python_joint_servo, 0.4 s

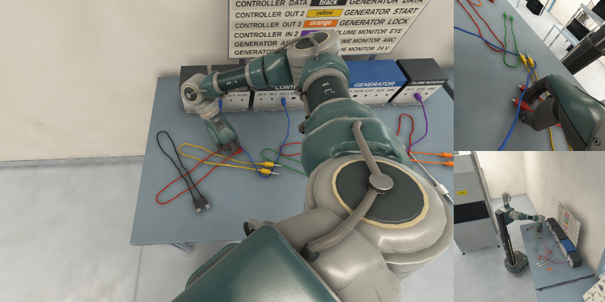R joints 72 49 -104 83 -80 97 39, 406 -285 815, -5 -12 -99, -100 4 4, 23, tips 15 28 124, 24 66 125, 6 66 125, -10 40 66, -21 39 59. Torso joints 737. Base. Head -37 60. Camera 106 -44 1442, 39 -30 -87, -61 -79 0
arm.servo_j([1.255, 0.847, -1.812, 1.449, -1.394, 1.685, 0.682])
arm.gripper.move(0.023)
arm.move_thumb(0.015, 0.028, 0.124)
arm.move_index(0.024, 0.066, 0.125)
arm.move_middle(0.006, 0.066, 0.125)
arm.move_ring(-0.010, 0.040, 0.066)
arm.move_little(-0.021, 0.039, 0.059)
torso.move(0.737)
base.move(0.000, 0.000, 0.000)
head.move(-0.653, 1.052)

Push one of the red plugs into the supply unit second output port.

arm.servo_j([1.254, 0.851, -1.813, 1.448, -1.396, 1.687, 0.679])
arm.gripper.move(0.024)
arm.move_thumb(0.016, 0.027, 0.124)
arm.move_index(0.024, 0.065, 0.126)
arm.move_middle(0.007, 0.066, 0.126)
head.move(-0.652, 1.051)
